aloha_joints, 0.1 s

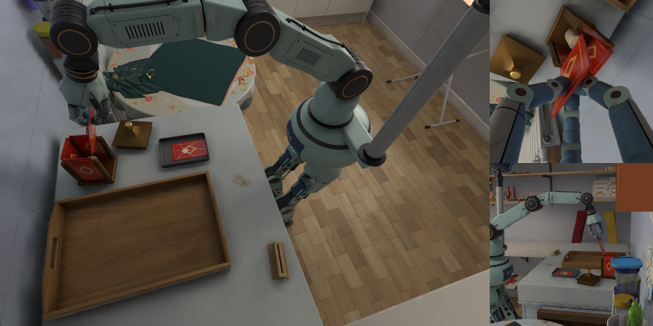R joints -1 50 38 -4 70 9, 738 -1 253, 30 -5 -95, 95 -12 30, 0, tips 0 -10 146, 5 4 146, -6 4 145. Torso joints 313. Base. Camera 509 526 775, -21 -49 -85, -96 28 7
[-0.018, 0.865, 0.663, -0.063, 1.226, 0.157, 0.00, 0.000, -0.010, 0.146, 0.005, 0.004, 0.146, -0.006, 0.004, 0.145, 0.313, 0.000, 0.000, 0.000]

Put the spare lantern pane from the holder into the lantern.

[-0.021, 0.836, 0.733, -0.065, 1.185, 0.163, 0.05, 0.000, 0.005, 0.138, -0.013, -0.007, 0.132, 0.011, -0.007, 0.133, 0.313, 0.000, 0.000, 0.000]
